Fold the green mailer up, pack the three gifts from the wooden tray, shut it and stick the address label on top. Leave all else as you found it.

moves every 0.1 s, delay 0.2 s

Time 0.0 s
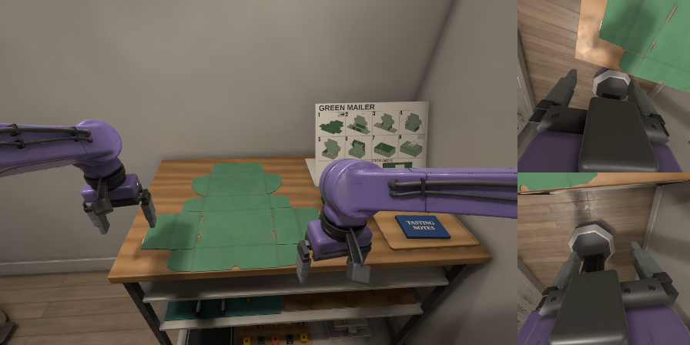C536 R533612320500600500598500518094e607540284 L424612349500600500598500518094e427525271 E490537

hold
R500498500 L500498500
R500493500e500493500 L500493500e500493500
R500485500e500485500 L500485500e500485500
R500477500e500477500 L500477500e500477500
R500471499e500473499 L500471499e500474499
R500469500e500472498 L500469500e500473498
R500471500e500473499 L500471500e500474499
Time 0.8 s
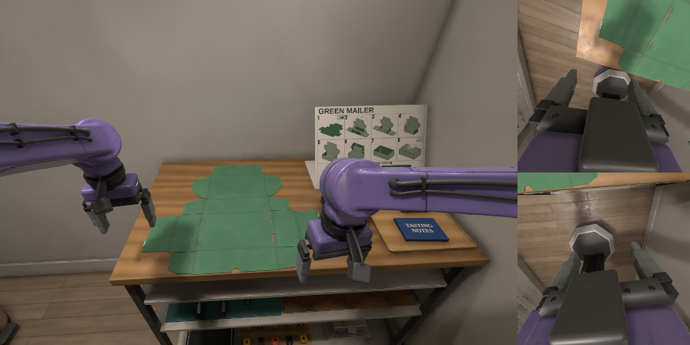C536 R533612320500600500598500518094e607539284 L424611349500600500598500518094e427523271 E490537

R500474500e500475500 L500474500e500475500
R500476500e500476501 L500476500e500475500
R500475500e500475500 L500475500e500475500
R500475500e500475500 L500475500e500475500
R500475500e500475500 L500475500e500475500
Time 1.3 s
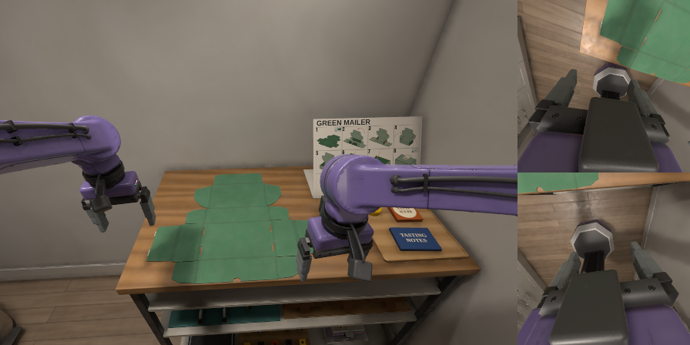C536 R533610320500600500598500518094e607538284 L424610349500600500598500518094e427523271 E490537

R500476500e500475500 L500475500e500475500
R500476500e500475500 L500476500e500475500
R500477500e500476501 L500477500e500475500
R500482500e500478502 L500482499e500477502
R500489499e500486502 L500489499e500485502
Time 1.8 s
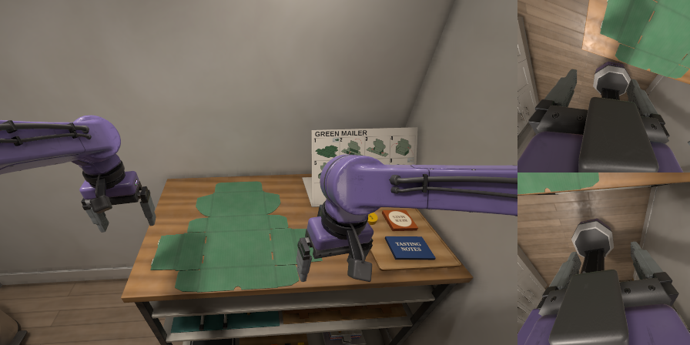C536 R533611320500600500598500518094e607538284 L424610349500600500598500518094e427523271 E490537

hold
hold
L500500501
hold
hold
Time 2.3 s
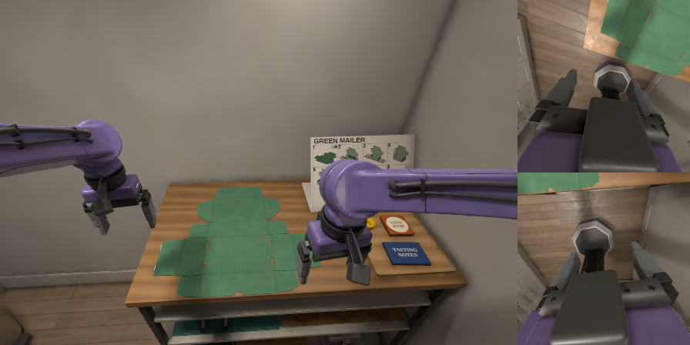C536 R533612320501600500598500518094e607540284 L424612349500600500598500518094e427525271 E490537

hold
B506500497
B519500491
B536499483
B549499477
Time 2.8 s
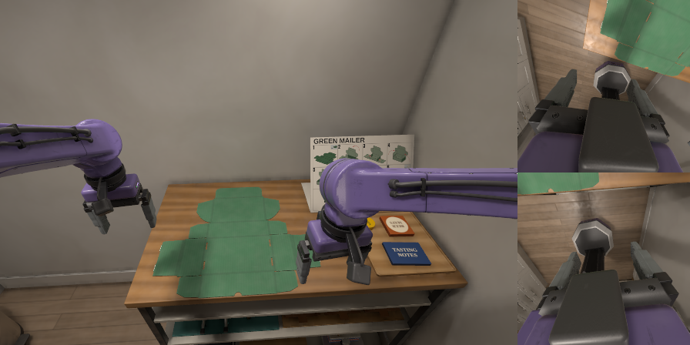C536 R533612320500600501598500518094e607540286 L424611350500600501598500518094e427525273 E490537

B556499475
B554499476
B546499478
B532499485
hold
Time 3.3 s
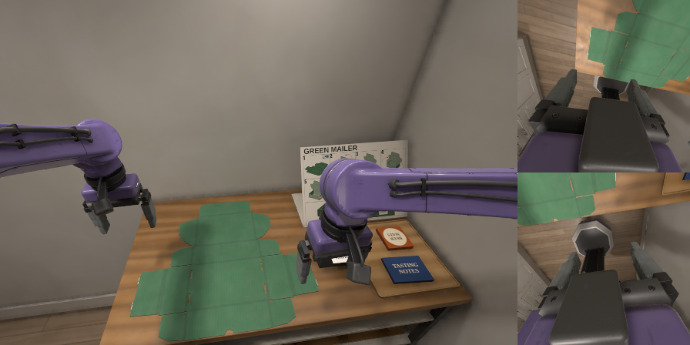C537 R533612319501600499598500518094e607540282 L424612348500600499598500518094e428525269 E490537

hold
hold
hold
hold
hold
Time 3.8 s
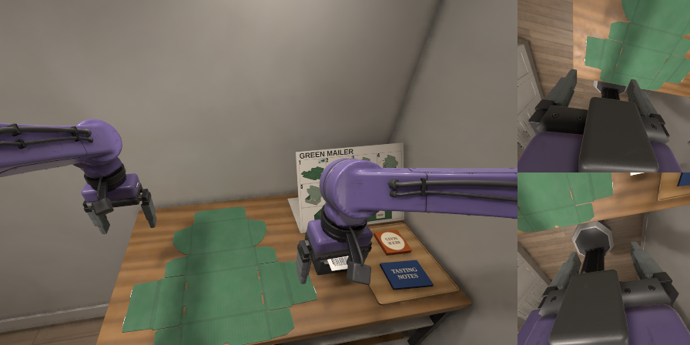C536 R533612320500600500598500518094e607540286 L424611349500600500598500518094e427525273 E490537

R500501502
hold
hold
hold
hold
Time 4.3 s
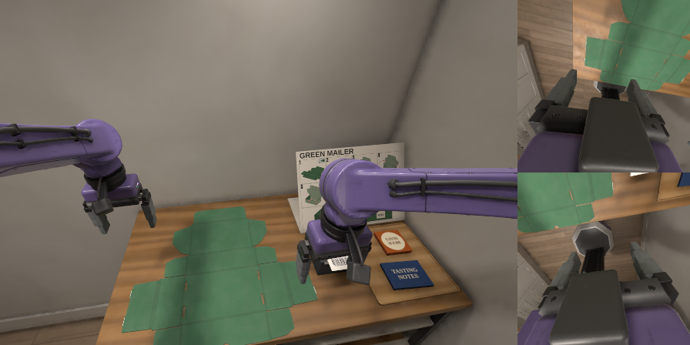C536 R533612320500600500598500518094e607540285 L424612349500600500598500518094e427525272 E490537

hold
E499508
E497529
E494552
E493564
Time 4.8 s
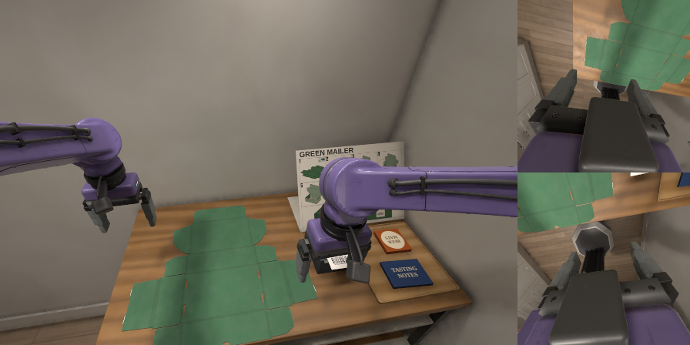C538 R533612320500600500598500519094e607539285 L424611349500600500598500518094e427524271 E489538

E494553
hold
hold
hold
hold
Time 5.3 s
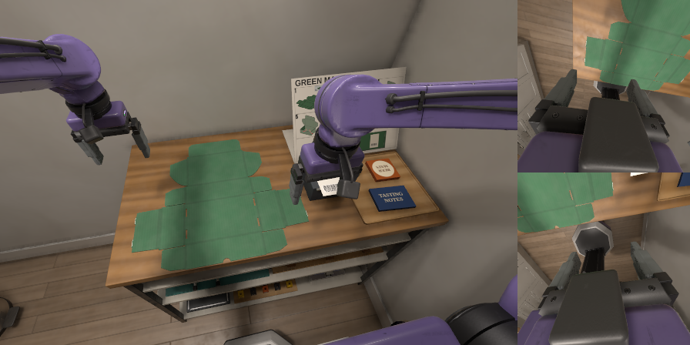C551 R530607324500600500598500521094e605535290 L421607349500600500598500521094e426520272 E488552

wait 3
L501501499
L506507498498501500500e498503503
L514516495495504500500e496508508
L523527492491506500500e492515514
L531536489489508500500e490521518
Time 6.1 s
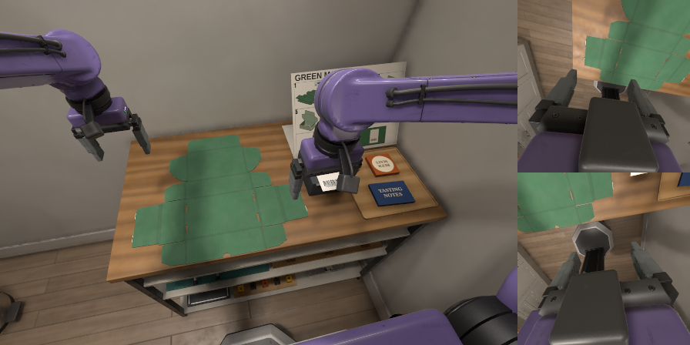C552 R530607324500600500598500521094e605535291 L423609349500600498598500519094e425521273 E488552

L538541486488510501500e487527522
L544543484488511501500e485532524
L547541484490512501500e483538525
L548538487493511500500e481543524
L546533491496510500500e480547521
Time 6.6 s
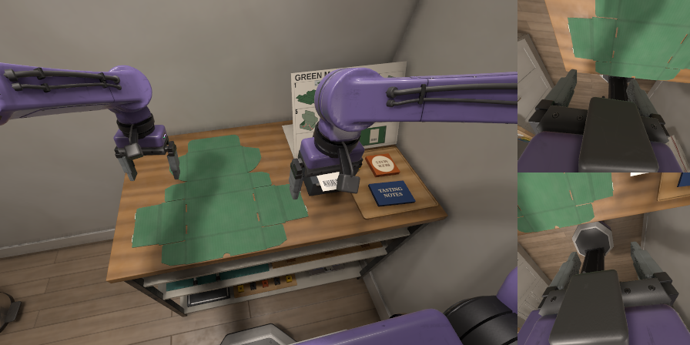C552 R530607324500600500598500521094e605535290 L440627342497598480600504504094e420533283 E488552

L542527497500507499500e480551519
L536520503503503498500e480553515
L529514510507499498500e481551510
L520509515509495498500e482550506
L511505519511492498500e483545502
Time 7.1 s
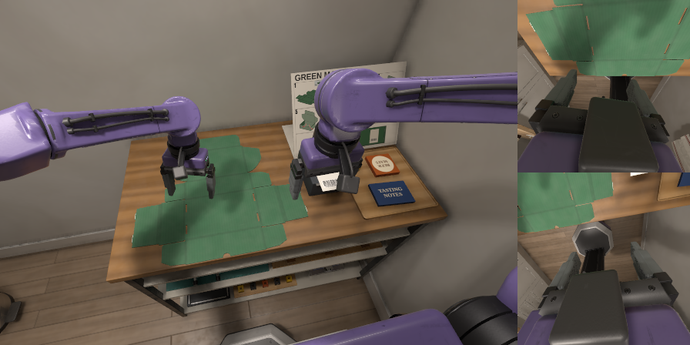C552 R530607324500600500598500521094e605535290 L458638342496598480600503494094e411556291 E488552

L502503521511489498500e483542498
Re500501500 L495501521510487498500e485537496
Re500501501 L490501519509487499500e488533495
L489500516507489500500e491526495
L490501512505492500500e494519496
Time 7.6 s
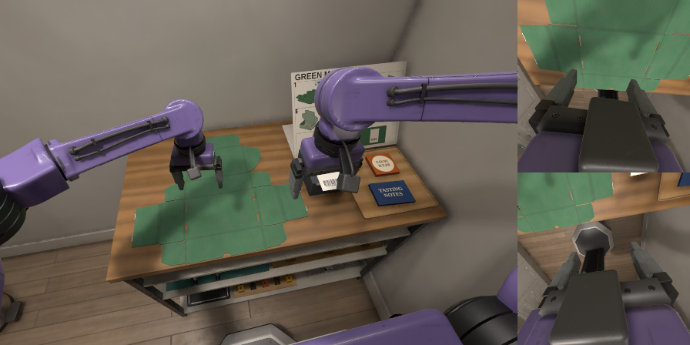C552 R530607324500600500598500521094e605535290 L459640351500600495599501511094e405574290 E488552

L494501507503495500500
hold
hold
hold
hold
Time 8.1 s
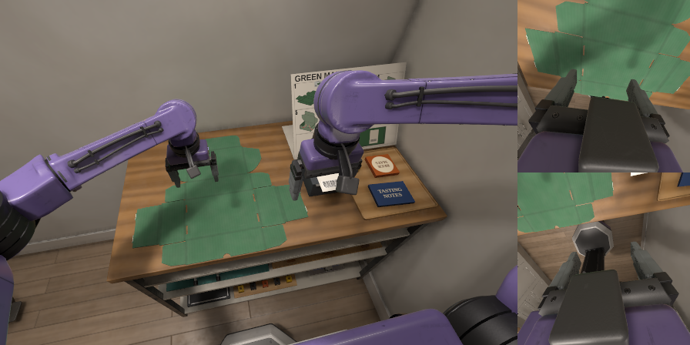C552 R530608324500600500598500521094e605536291 L456641354500600500598500519094e403580289 E488552

R499500504
R496500513501500500500
R492500526e489503513
R488502539502500500500e483507521
R484505550502500501500e479512528
R480509559503499501500e474514533
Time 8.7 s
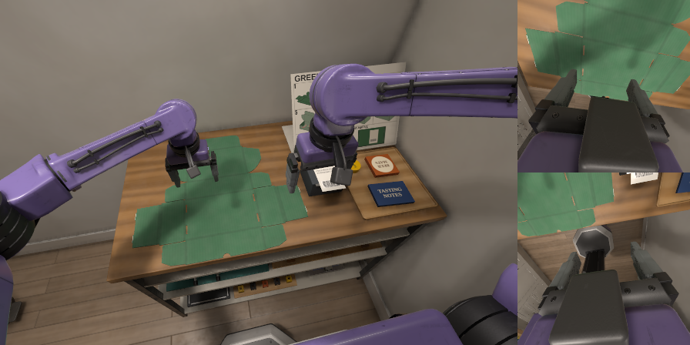C552 R528607332500600501598499521094e602536295 L456640354500600500598500519094e403579290 E488552

R476514563503499502500e470519536
R473520564502499503500e466527538
R472527562e465534537
R472534558501500504500e466540534
R474540551500501504500e466543530
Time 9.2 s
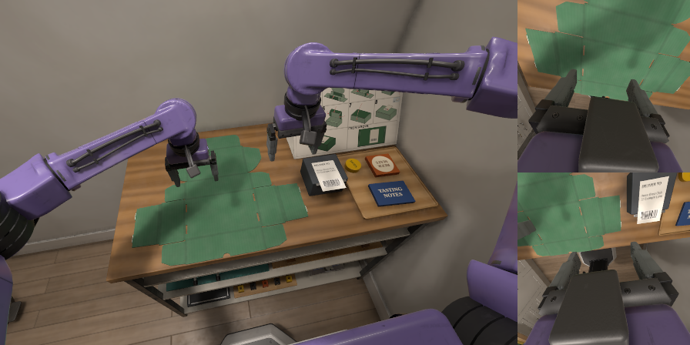C552 R517614359498600503597501522094e587545311 L456640354500600500598500519094e403579289 E488552

R478544543499501504500e469544524
R483544533498502503500e473542518
R487541524498502503500e479537512
R491534516498502503500e485532508
R495525510e490522505
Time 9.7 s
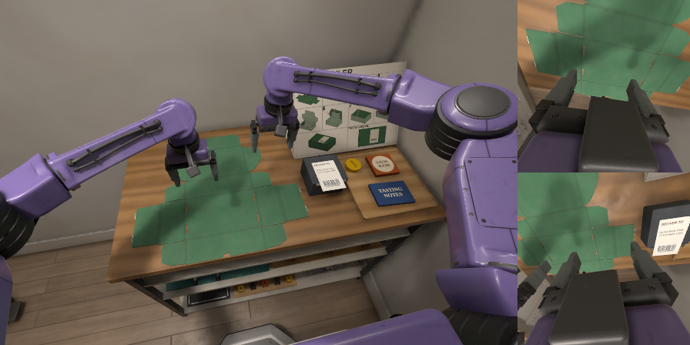C552 R508633377493600499598507520094e573564322 L456640354500600500598500519094e403579289 E488552

R498514505500501501500e496513502
hold
hold
R500499500500500500500
hold
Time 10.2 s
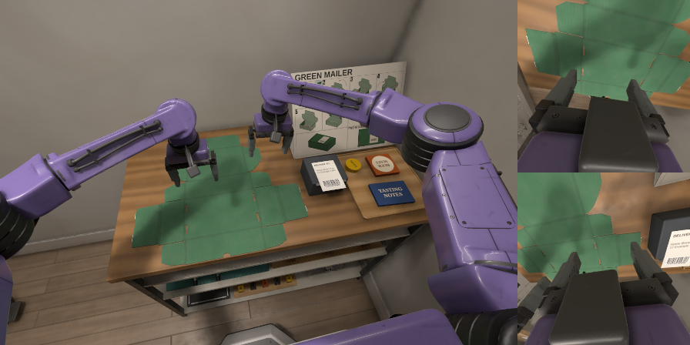C552 R506640379492600499598509519094e571570323 L456640354500600500598500519094e403579289 E488552

hold
R498521500500500500485 L500521500
R497541499500500500470 L499542499
R497558499 L498559499e505529499
R497558500500500500486 L498560501e506532497
R497557500 L499560500e509532498
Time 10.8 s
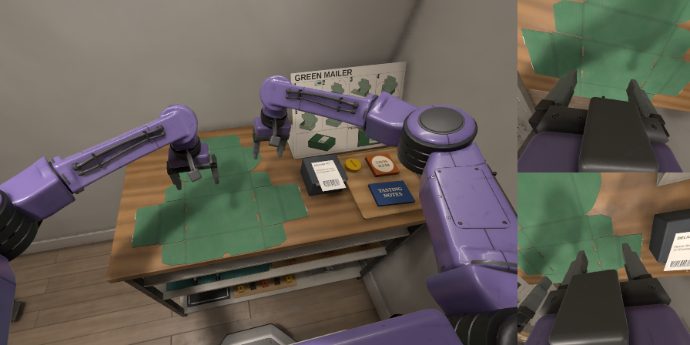C552 R505648380492600498598509519064e568575324 L456649354500600500598500519094e404584290 E488552

R497552499 L499557499501500500500e510528498
R498544499 L499543499e508521498
R499533499501500499500 L500528499
R500521500 L500517500
R500511500 L500515500
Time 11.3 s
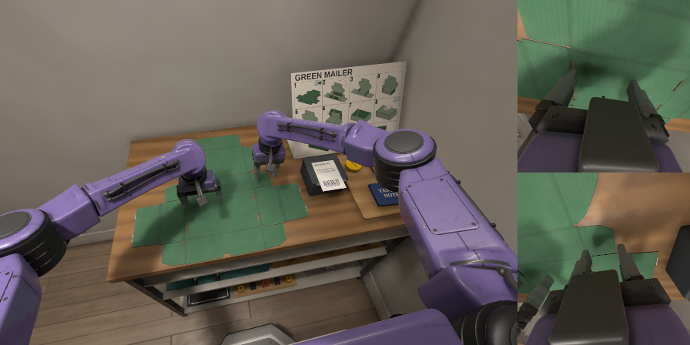C552 R504672379492600498598509519050e562587323 L456674354500600500598500519094e408596288 E488552

L500510500
hold
hold
hold
hold
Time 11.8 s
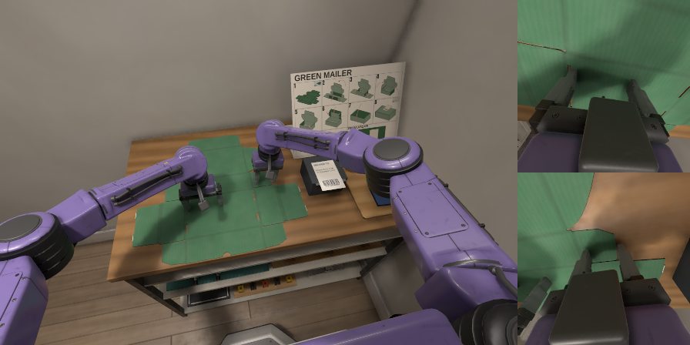C551 R504676380493600499598508519050e560588324 L455676355500600501598500519094e409597290 E488552

R500501502
R500502503
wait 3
L500511500
R499502501 L500512500
R494502501
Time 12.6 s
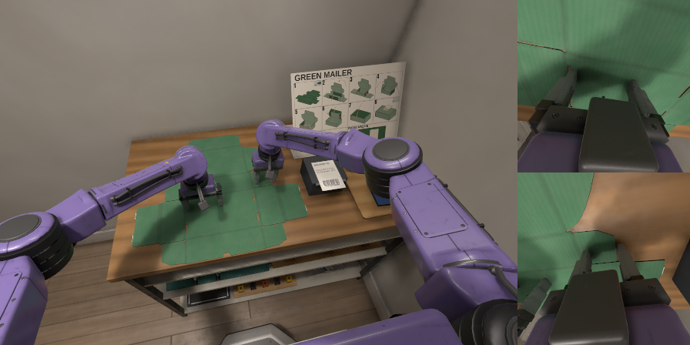C551 R504676380493600499598508519050e560588324 L455676355500600500598500519094e409597290 E488552

R490502500
R491502501
R493501501
R493496501
R493491501
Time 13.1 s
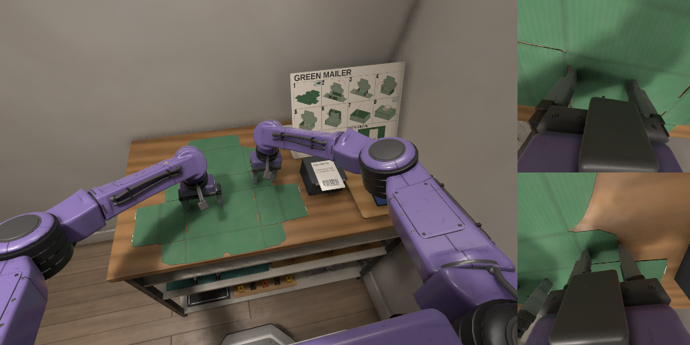C551 R503676380494600499598506519052e558588324 L455676355500600500598500519094e408597290 E488552

R492487500e506495500
R491486500
R489486500
R487487499
R481485498
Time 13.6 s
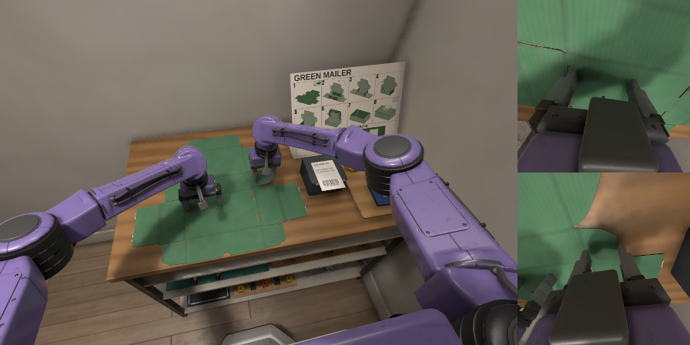C551 R502671380494600499598506519052e559586324 L455676355500600500598500519094e408597290 E488552

R475483497
R467484495501500503500
R462489494503500504493
R459498494504500506500e490499499
R459508493505500510485e495507500
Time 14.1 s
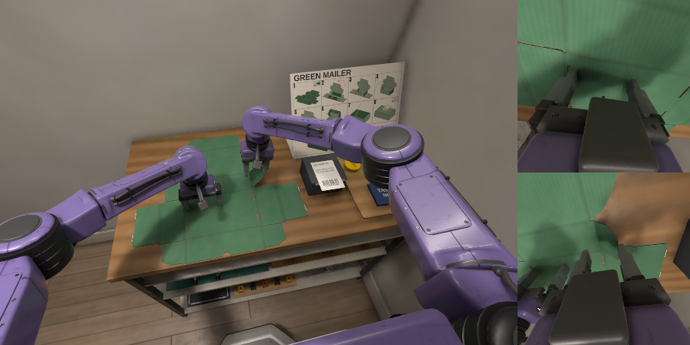C551 R493661379494600501598506519047e555581326 L455676355500600501598500519094e408597290 E488552

R463520495505501515500
R471528496504501518492
R481533498502501517500
R487529499500501514500 L500512500
R492520501
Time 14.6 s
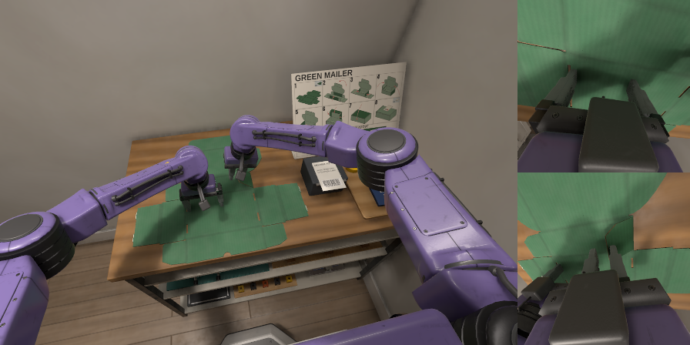C551 R478667375474596508595524519024e556585324 L455676355500600501598500519094e409597290 E488552

R498509502
R507491505499499494500 L500512500
R518479507498499487500
R529478510496498480500e489482502
R536487510494499478500 L500511500
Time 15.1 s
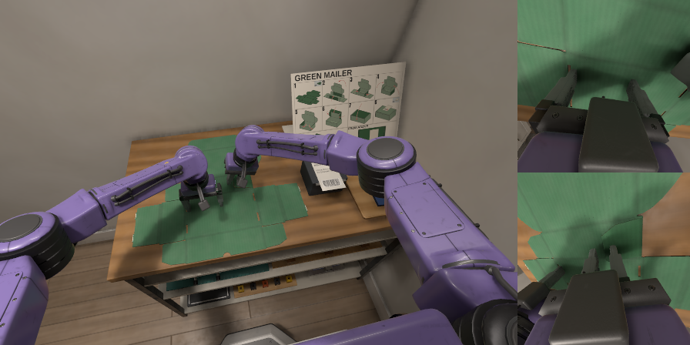C551 R479668375474596507595524519024e556586324 L455676355500600500598500519094e409597290 E488552

R536499511493499484500 L500506500
R530506510494499493488 L500499500
R519507507 L500492500
R509504503498500500484 L501486501e496495499
R501500499500500500500 L501486500
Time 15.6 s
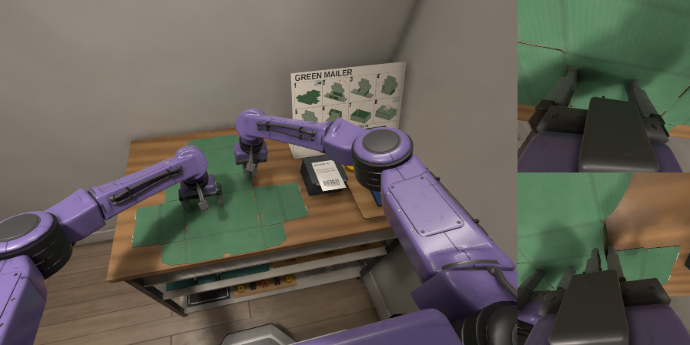C552 R493666378493600499598507519012e554583323 L455675353500600500598500519094e408596288 E488552

hold
hold
hold
hold
hold
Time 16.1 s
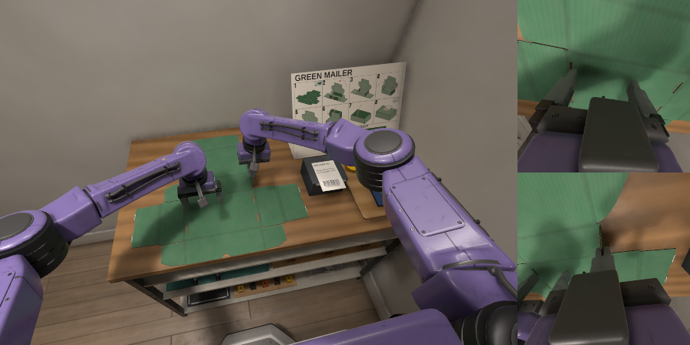C552 R493666378493600499598507519002e555584323 L456672354500600500598500519094e408595289 E488552

hold
hold
hold
R500500499
hold
hold
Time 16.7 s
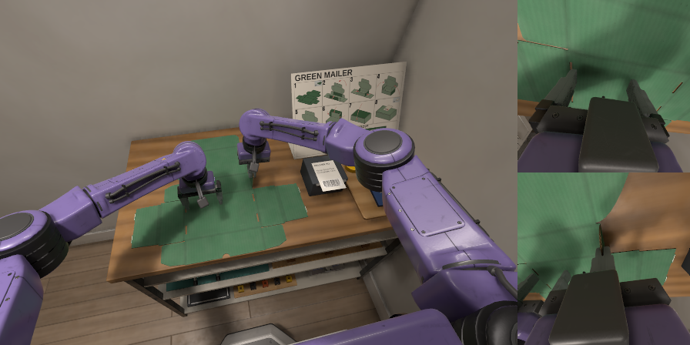C552 R493666378493600499598507519002e554584323 L456672354500600500598500519094e408595288 E488552

R500500499
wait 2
R499499496 L498500494
R498499491 L497501489
R497500487 L496501485
R496500485 L496500484
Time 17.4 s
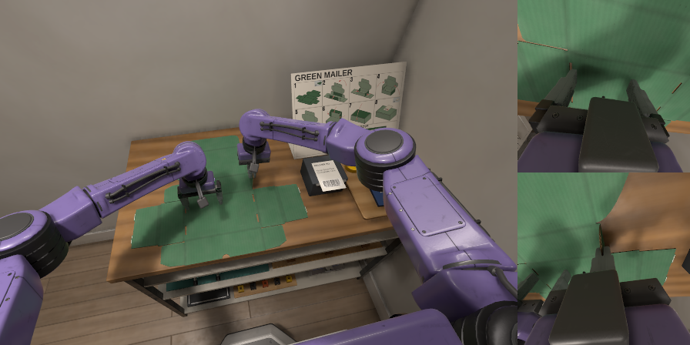C552 R493666377493600499598507519002e555583323 L455672353500600500598500519094e406595288 E488552

R497500486e507501501 L496500485
R497500488e507501500 L497501488
R498500492e504501500 L498507493
R499500496499500500524 L499513497
R500500499 L500518499
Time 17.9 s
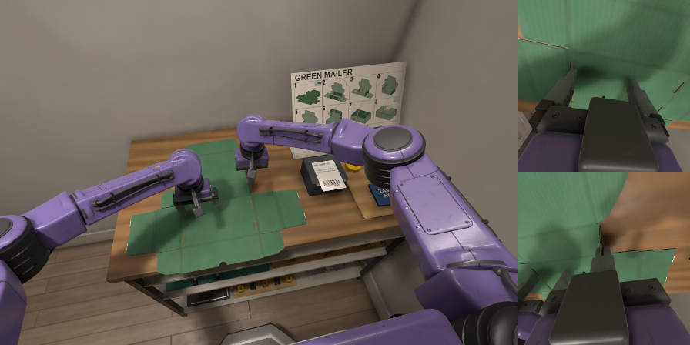C552 R492666371493600499598507519002e559582324 L454672347500600500598500519094e401594285 E488552

R501497499500500500525 L500518499e505511500
R502479498500499500500 L500512500
R504463494501496500515
R508464475502486499500e530474499
R512478452503476498515e539477496
